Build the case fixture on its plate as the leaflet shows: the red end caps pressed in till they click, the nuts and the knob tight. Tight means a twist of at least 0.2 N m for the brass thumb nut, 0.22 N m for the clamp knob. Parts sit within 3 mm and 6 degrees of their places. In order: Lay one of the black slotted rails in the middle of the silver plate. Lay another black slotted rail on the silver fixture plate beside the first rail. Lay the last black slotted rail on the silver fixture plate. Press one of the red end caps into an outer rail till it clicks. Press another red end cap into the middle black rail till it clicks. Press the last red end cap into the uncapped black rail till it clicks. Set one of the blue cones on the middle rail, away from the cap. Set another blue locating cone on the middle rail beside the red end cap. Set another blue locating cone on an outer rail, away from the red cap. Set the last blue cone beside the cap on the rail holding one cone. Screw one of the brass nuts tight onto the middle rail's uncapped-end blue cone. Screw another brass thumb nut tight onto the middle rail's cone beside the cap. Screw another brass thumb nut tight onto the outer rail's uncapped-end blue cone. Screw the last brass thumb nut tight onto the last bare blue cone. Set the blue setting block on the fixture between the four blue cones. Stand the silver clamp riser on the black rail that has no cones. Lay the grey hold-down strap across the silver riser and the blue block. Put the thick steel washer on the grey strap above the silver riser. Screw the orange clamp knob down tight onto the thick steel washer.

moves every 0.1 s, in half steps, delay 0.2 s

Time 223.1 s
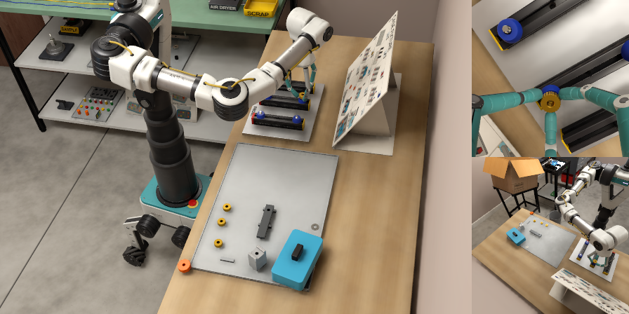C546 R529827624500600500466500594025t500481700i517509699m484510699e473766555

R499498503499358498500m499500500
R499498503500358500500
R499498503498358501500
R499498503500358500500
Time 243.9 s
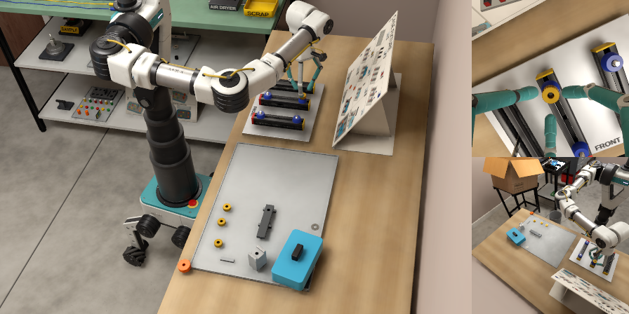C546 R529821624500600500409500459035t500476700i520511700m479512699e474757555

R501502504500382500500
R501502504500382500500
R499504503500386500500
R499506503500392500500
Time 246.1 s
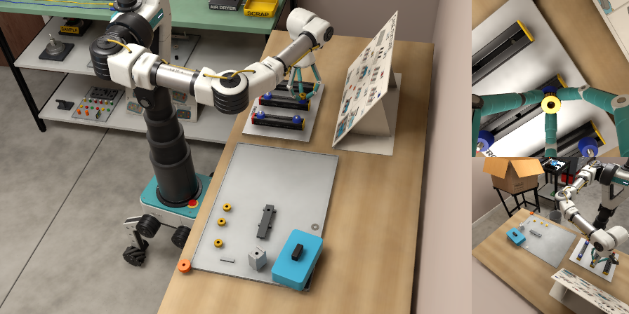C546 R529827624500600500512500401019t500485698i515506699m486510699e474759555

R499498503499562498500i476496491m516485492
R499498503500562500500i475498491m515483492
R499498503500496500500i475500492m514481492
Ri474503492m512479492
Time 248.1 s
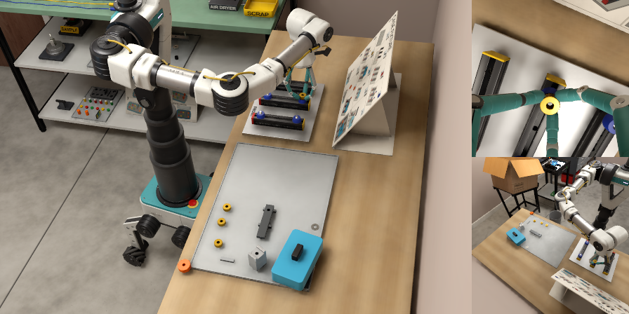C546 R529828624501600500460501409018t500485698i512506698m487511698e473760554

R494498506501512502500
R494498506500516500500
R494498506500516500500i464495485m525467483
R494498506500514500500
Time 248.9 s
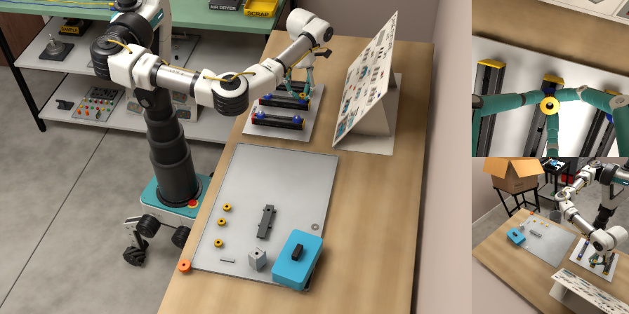C546 R529828624501600500448500415017t500485698i512505698m487511698e473760554

R494498508501508502500
R494498508501508502500i465498486m523464483
R494498508500508500500
R494498508500510500500
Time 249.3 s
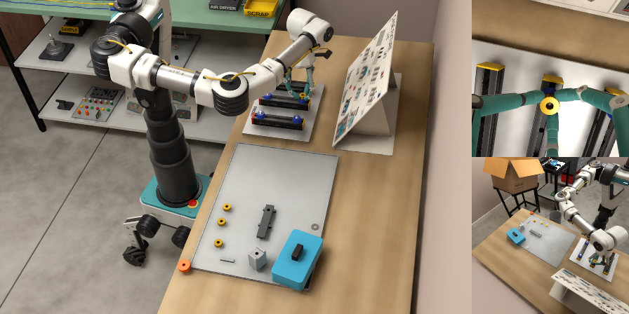C546 R529828624500600500444500417017t500485698i512505698m487511699e474760554

R494498508500510500500i465500486m523463482
R499498503500500500500
hold
hold
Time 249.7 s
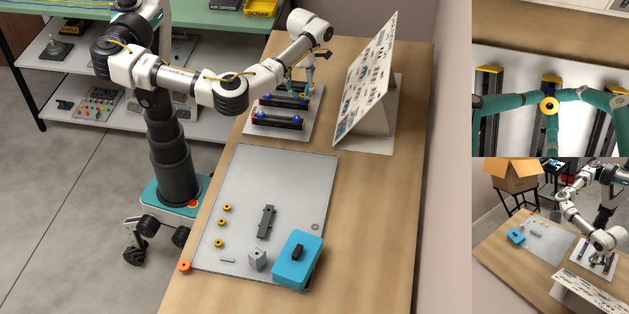C546 R529828624500600500440500420017t500485698i512505698m486511699e474760555

R498498505
hold
Rt500521492i472494489m526470484
Rt500510497i487498496m512487495
Rt500499500i500501500m499500500
Rt500499500i500501500
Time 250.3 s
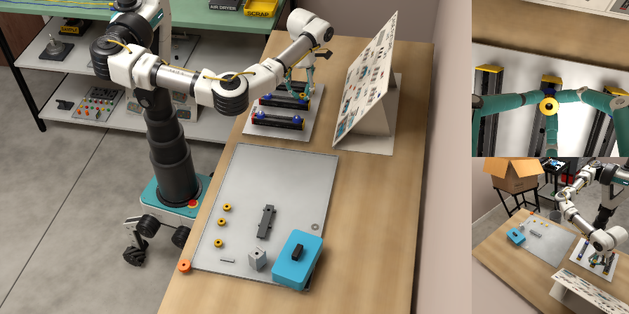C546 R529828624500600500442500418017t500485698i511506698m486511699e474760554

Rt500498500i500502500m497499500
Rt500498500i500502500m497499500
Rt500496500i501503500m496501500
Rt500494501i507506500m494502500
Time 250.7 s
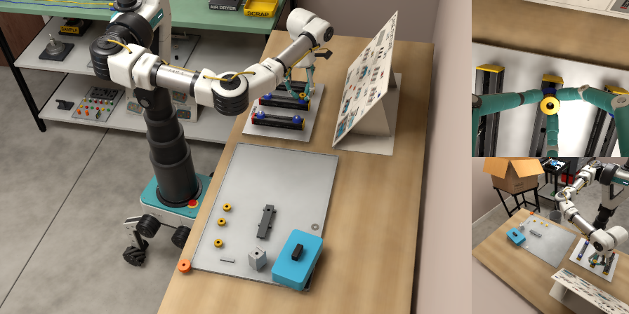C546 R529827624500600500442500419023t500483698i514507699m484512699e474760555

Rt500494501i509507500m496501500
Rt500495501i507504500
Ri502501501
hold
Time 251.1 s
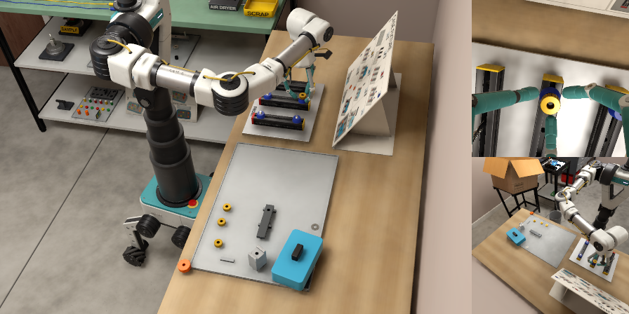C546 R529827624500600500442500419037t500476699i522513699m478513699e474760555

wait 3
R499486503
R499468503
R496438499
R493414492500498500500
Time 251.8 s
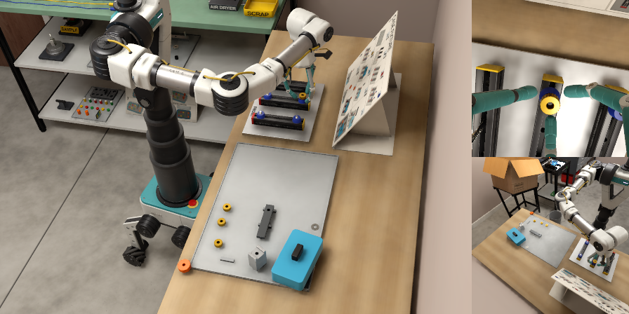C546 R529827624500600500442500419038t500475699i522513700m478513699e474760554

R478416467500490500500
R457438437500482500500
R441466410498478501500
R434484396498476501500
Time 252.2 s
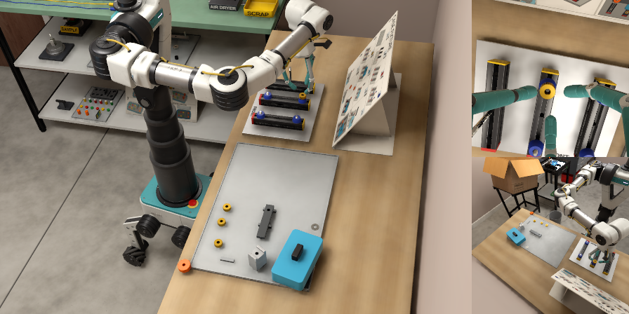C546 R528815622500600500443500418038t500474699i522513700m478513699e473753552

R431494395498474501500
R431498395501474502500
R432498397501474502500
R432498397499474503500
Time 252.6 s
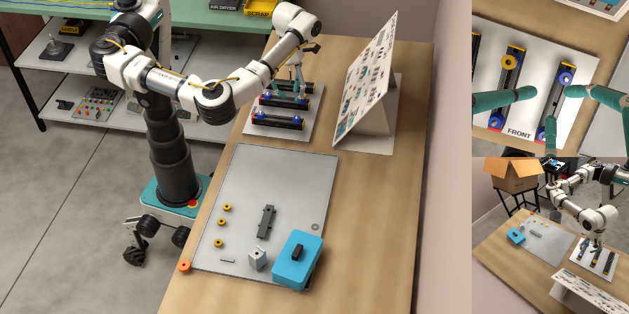C546 R518811604501600500455500410038t500474699i522513700m478513699e463752535

R432498397499472503500
R431498395499472503500
R431498395499474503500
R430498395499474503500
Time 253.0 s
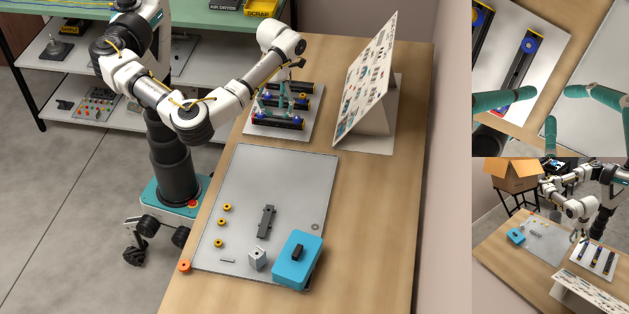C546 R506811585501600500471500404038t500474699i522513700m478513699e448753519

R430498397498474501500
R431498395500474500500
R431498395500474500500
R431498395499474503500
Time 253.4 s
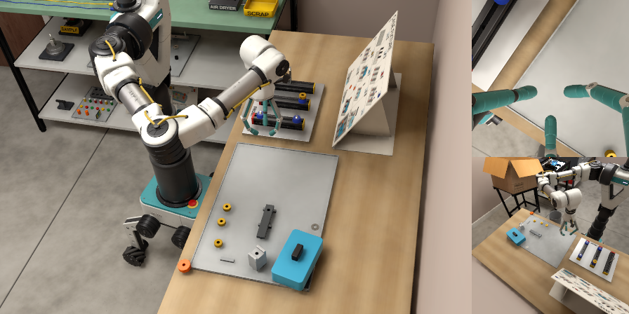C546 R494811566500600500487500401038t500474699i522513700m478513699e430754507

R432498397499474503500
R434496396499474503500
R432498397500474500500
R432504397500474500500
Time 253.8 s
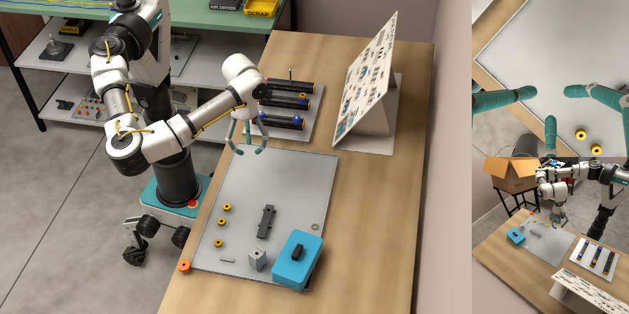C546 R482811547500600500503500400038t500474699i522513700m478513699e409754499

R433522400498474501500
R440542409498476501500
R453568427498482501500
R468586452498488501500
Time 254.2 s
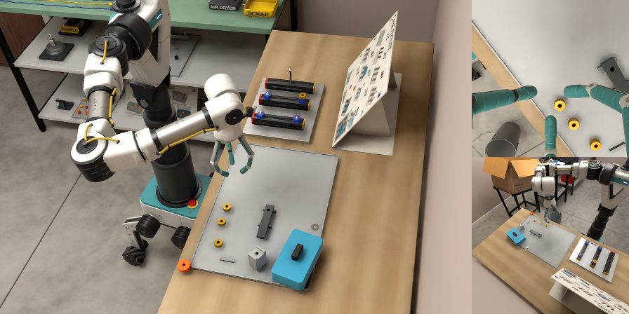C546 R470812528500600501519501402038t500474699i522513700m478513699e388753496

R483582474
R492564490500496500500
R497538499
hold
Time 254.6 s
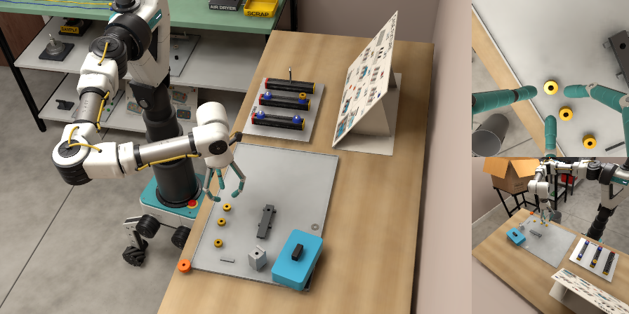C546 R463826517500600500528500404038t500474699i522513700m478513699e377755496

hold
hold
R500512506
R500526506
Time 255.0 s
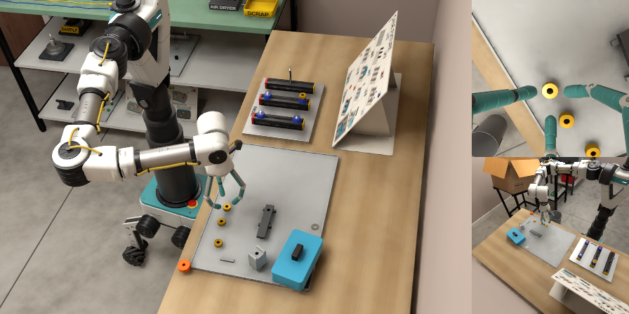C546 R463831517500600500528500404038t500474699i522513700m478513699e377756496

R501536508e500502500
R500534506
R499528504
R499522503
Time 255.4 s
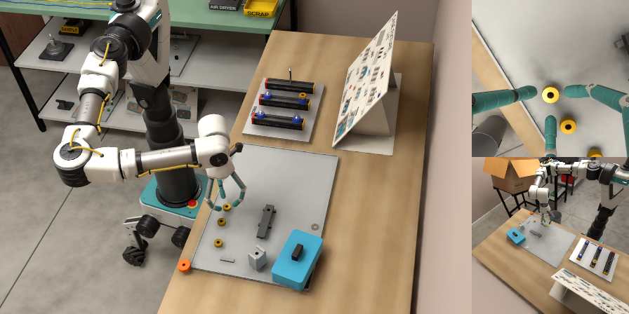C546 R463835517500600500528500404038t500474699i522513700m478513699e377757496

hold
R499504503
hold
hold
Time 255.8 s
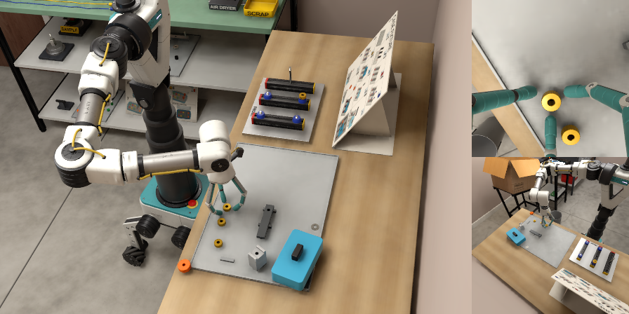C546 R463840518500600500528500404038t500474699i522513700m478513699e377758496

hold
Rt500505500i495497499m504497500
Rt500510500i490494499m509494500
R499496503498500501500t500511501i490494500m509494501
Rt500502500i497498500m502499500
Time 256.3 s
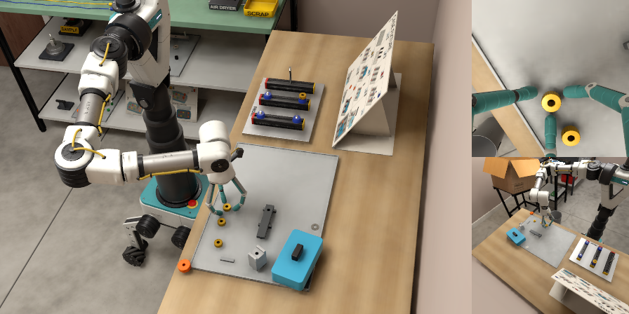C546 R463840518500600500528500404033t500477699i520512699m480512699e377758496

Rt500506498i491495497m508496497
Rt500512494i483490492m516491492
Rt500516494i481488491m519489492
Rt500514495
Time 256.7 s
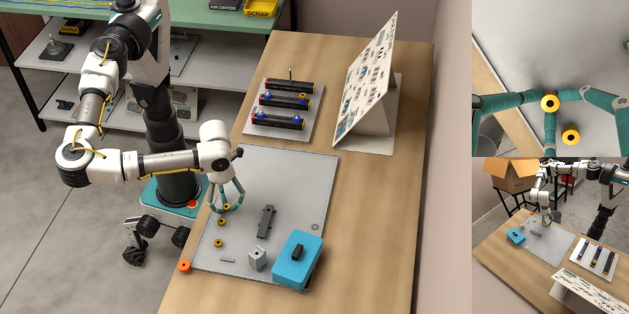C546 R463840518500600500528500404021t500483699i514509699m485508699e378758496

hold
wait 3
R501496504
hold
hold
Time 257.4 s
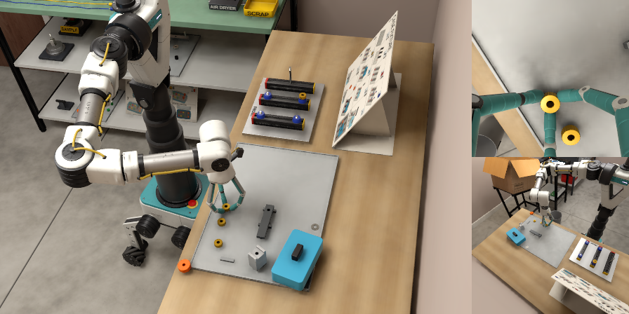C546 R463840518500600500528500404019t500484698i513508698m486508698e378758496

hold
R499478503
R499456504
R503426514500496500500
R505408528500488500500t500508498i489492496m512494496
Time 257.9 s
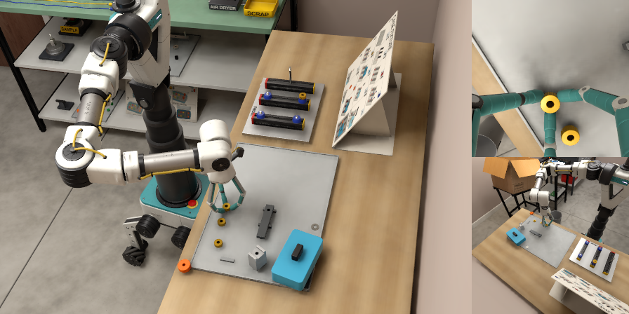C546 R463839518500600500528500404019t500484698i513508698m486508698e378758496

R518408557500472500500
R528426588500456500500
R537456612500444500500t500509497
R540480621500438500500e591506504
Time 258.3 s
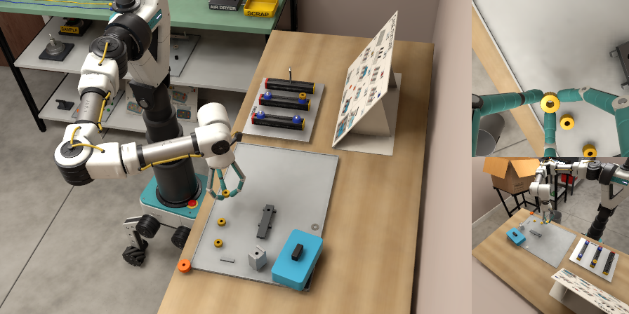C546 R465825522500600500535500406020t500484699i514508699m486508698e380755496

R542492625500436500500e598506508
R542496627500436500500
R542498627501436502500
R542498627500436500500
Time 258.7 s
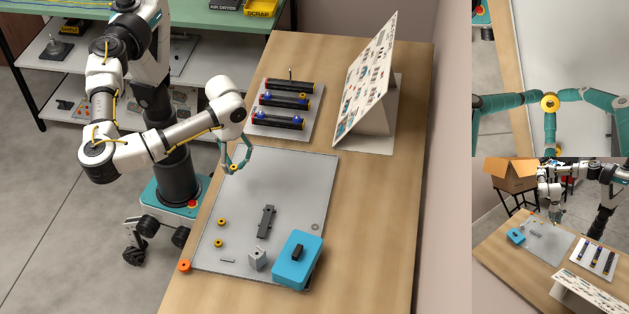C546 R472820542501600500566499425020t500484698i514508699m486508698e396756497

R540498628500436500500
R540498628502436499500
R540498628502436499500
R540498628500436500500e612500558
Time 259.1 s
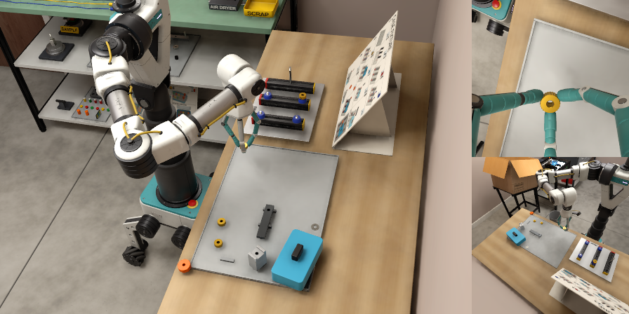C546 R479820564500600499590500456020t500484698i514508699m486508698e418758502

R540498628500436500500
R542496627499436498500
R540498626502436499500
R540498626502436499500
